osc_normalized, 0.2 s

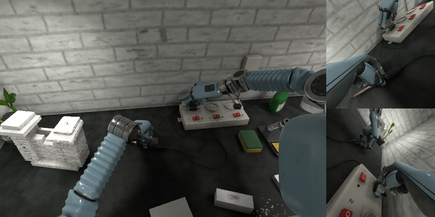R 749 35 70, 33 -1 -95, 19 98 5, 31, tips 15 64 127, 26 110 127, 7 113 127, -9 62 63, -21 61 55. L 596 261 22, -18 -1 -98, -95 27 17, 13, tips 16 -73 126, 25 -103 127, 7 -103 127, -10 -65 58, -22 -62 51. Camera 79 249 642, 76 -8 -65, -11 -99 0

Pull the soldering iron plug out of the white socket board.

[-0.004, -0.001, 0.022, 0.000, 0.000, 0.000, 0.70, 0.000, 0.000, 0.000, 0.000, 0.000, 0.000, 0.000, 0.000, 0.000, 0.000, -0.001, -0.006, -0.002, 0.001, -0.012, 0.000, 0.000, 0.000, 0.000, 0.000, 0.000, 1.00, 0.000, 0.000, 0.000, 0.000, 0.000, 0.000, 0.000, 0.000, 0.000, 0.000, 0.000, 0.000, 0.000, 0.000, 0.000]
